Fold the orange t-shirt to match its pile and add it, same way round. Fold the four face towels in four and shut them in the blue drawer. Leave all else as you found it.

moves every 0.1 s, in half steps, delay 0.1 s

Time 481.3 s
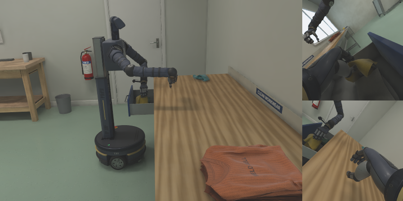C520 R535647735502593537507463592038t515520624i521573625m504574625r487574622l472576609e459609707 L471698814500591458499542591008t516460622i521437626m503438625r487442622l472441609e471638930

L501524531
L500526529498500501500
L500526529496500499500
L500526529
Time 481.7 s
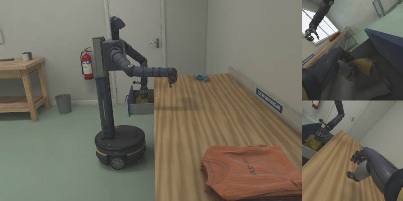C520 R535647735502593537507463592038t515520624i521573625m504574625r487574622l472576609e459609707 L471703820500590456499544590008t516460622i521437626m503438625r487442622l472441609e471635933

L500526527498500499500
L499528525496500501500
L499530525
L501530523498500501500
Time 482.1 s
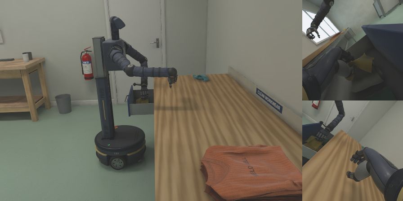C520 R535647735502593537507463592038t515520624i521573625m504574625r487574622l472576609e459609707 L471710826500589454500546589008t516460622i521437626m503438625r487442622l472441609e472633935

L500530521
L499526517
L500518513
L500512506
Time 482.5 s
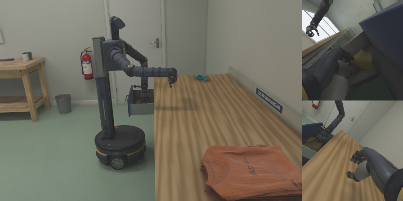C520 R535647735502593537507463592038t515520624i521573625m504574625r487574622l472576609e459609707 L471715830500588453500547588008t516460622i521437626m503438625r487442622l472441609e472633934

hold
L498502501
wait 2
L501500502t501488496
L501502504t500493498i500509497m501503498r500499500l500498500
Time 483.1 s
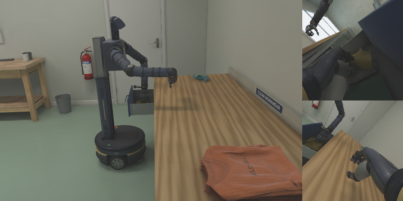C520 R535647735502593537507463592038t515520624i521573625m504574625r487574622l472576609e459609707 L471717831500589453500546589008t516460622i521437626m503438625r487442622l472441609e472634934

L500502506t499504501i500502499m501499499r500494500l500493500
L500500506t499510502i500498500m500497500r500492499l500493500
L500498506t499514502i500495500m500494500r500491499l500492500
Lm500496500r500495500l500495500
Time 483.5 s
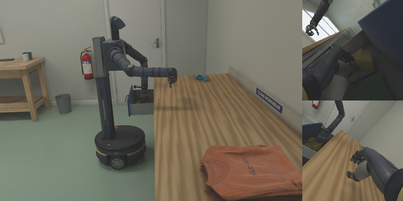C520 R535647735502593537507463592038t515520624i521573625m504574625r487574622l472576609e459609707 L471717832500589454500546589014t516466623i521436625m504436625r487438622l472436609e472633935

L499498504t500510501i500494500m500495500r500494500l500493500
L499498504t500503500i500497500m500498500r500497500l500496500
L500498506t500503500i500496500m500496500r500495500l500495500
L500498506l500496500
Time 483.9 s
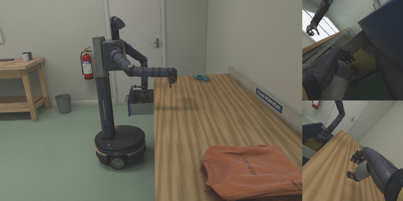C520 R535647735502593537507463592038t515520624i521573625m504574625r487574622l472576609e459609707 L471717833500589453500547589033t515478625i521430626m504430625r487430621l473428609e472633935

L501498504t500503500i500496500m500496500r500496500l500495500
L501498504t500503500m500497500r500497500
L499496504t500504500i500496500m500496500r500496500l500497500
L499496504l500498500
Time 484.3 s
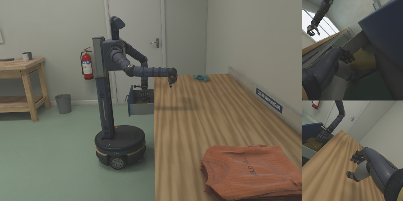C520 R535647735502593537507463592038t515520624i521573625m504574625r487574622l472576609e459609707 L471716834500589453500547589038t515480625i521426626m504426625r487426621l473423609e472632936

L499492504
L500486506
L500474508
L500464506502500499500
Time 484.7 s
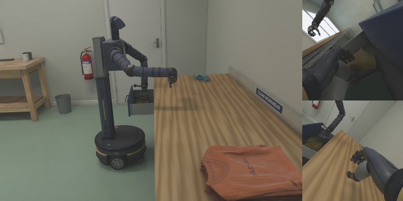C520 R535647735502593537507463592038t515520624i521573625m504574625r487574622l472576609e459609707 L471714835500589454500546589044t515482625i521423626m504424625r487423621l473421609e472630938

L501456504504500499500
L501450502506500500500
L502446499508500500500
L502448499508500500500
